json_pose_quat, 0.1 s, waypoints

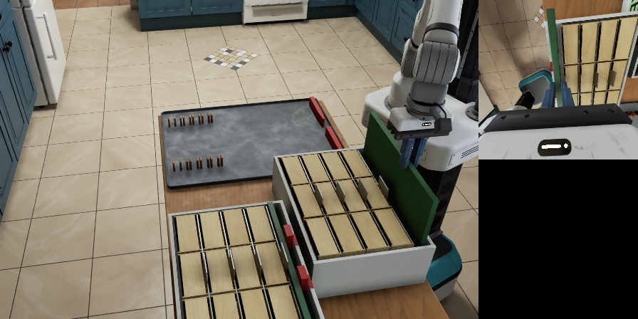R 482 338 235, 1 0 -100, 92 -38 1, 12. Base. Camera 1212 848 876, -41 -67 -62, -85 53 0
{"arm": {"position": [0.482, 0.338, 0.235], "rotation": [0.003, 0.831, 0.556, 0.005], "gripper": 0.012}, "base": [0.000, 0.000, 0.000]}

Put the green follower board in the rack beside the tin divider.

{"arm": {"position": [0.484, 0.338, 0.156], "rotation": [0.001, 0.829, 0.559, 0.001], "gripper": 0.007}, "base": [-0.001, 0.000, 0.000]}
